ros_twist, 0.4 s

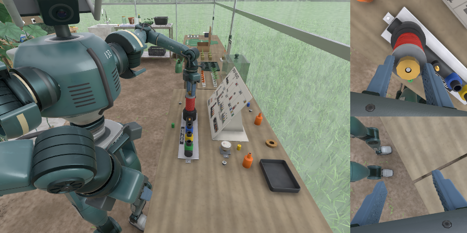R 381 -173 303, -6 43 -90, 99 16 1, 66. L 196 523 188, 0 0 -100, 81 -59 0, 41. Base. Camera 579 -326 648, -41 72 -56, 87 49 -1

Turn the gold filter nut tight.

right_twist: {linear: {x: 0.000, y: 0.000, z: 0.000}, angular: {x: 0.00, y: 0.00, z: 0.00}}
right_gripper: {position: 0.066}
left_twist: {linear: {x: -0.001, y: 0.001, z: 0.000}, angular: {x: 0.00, y: 0.00, z: 0.02}}
left_gripper: {position: 0.020}
cmd_vel: {linear: {x: 0.000, y: 0.000}, angular: {z: 0.000}}
